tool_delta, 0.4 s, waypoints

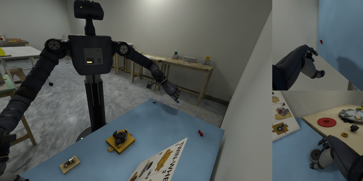R -365 513 193, 60 80 -7, -11 0 -99, 52, tips 15 0 125, 15 91 125, 6 43 74, -10 40 66, -21 39 59. L 294 418 745, 62 76 17, -26 0 97, 41, tips 15 -8 124, 15 -85 125, 7 -44 74, -10 -40 66, -21 -39 60. Base. Camera 549, 2 44 90, 100 -5 0

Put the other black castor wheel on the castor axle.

R488500515500500500489t500507500i500492500m500500499r500500500l500500500 L500500500500500500499t500500500i500499500m500500500r500500500l501500499 B500500500
